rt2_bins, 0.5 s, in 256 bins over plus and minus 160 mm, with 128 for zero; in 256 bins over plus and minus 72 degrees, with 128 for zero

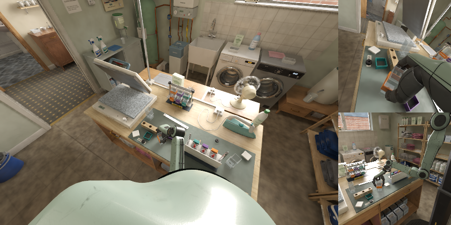R 434 321 97, -17 10 -98, 52 86 0, 52, tips 20 17 149, 31 89 150, 8 88 150, -14 51 67. Base. Camera 95 40 944, 54 33 -78, 53 -85 0

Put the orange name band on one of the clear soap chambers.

0 127 128 130 128 128 128 129 128 118 128 128 132 128 128 134 129 128 128 128 128 128 128
